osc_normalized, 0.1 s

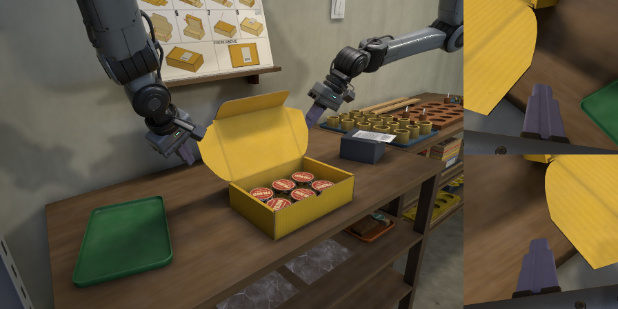R 294 -39 139, 38 39 -84, 18 86 48, 0. L 332 365 139, 30 -46 -84, -1 87 -48, 0. Base. Camera -244 669 390, 74 -56 -36, -62 -78 -7

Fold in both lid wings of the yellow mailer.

[-0.013, 0.026, 0.006, 0.000, 0.000, 0.000, 1.00, -0.015, -0.022, 0.009, 0.000, 0.000, 0.000, 1.00, 0.000, 0.000, 0.000]
